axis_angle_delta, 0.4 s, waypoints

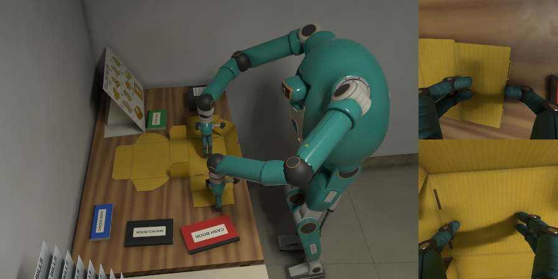R 494 -69 18, 0 1 -100, 1 100 1, 100, tips 0 -60 145, 12 58 146, -12 58 146. L 476 242 6, -1 -21 -98, -1 98 -21, 49, tips 0 34 129, 12 -32 130, -12 -32 131. Base. Camera 567 1420 1238, -5 -78 -62, -100 8 -3

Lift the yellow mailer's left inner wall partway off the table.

right position: -0.1 -0.3 -1.7; rotation: 0.66 0.46 0.60 0.5; gripper: 8.5; thumb: 0.0 0.7 0.1; index: 0.0 -0.5 0.2; middle: 0.0 0.1 0.1
left position: 0.1 -0.4 0.2; rotation: -0.99 0.10 -0.02 1.1; gripper: 4.9; thumb: 0.0 -0.1 0.1; index: 0.0 -0.1 0.0; middle: 0.0 -0.1 0.0
base: 0.0 0.0 0.0
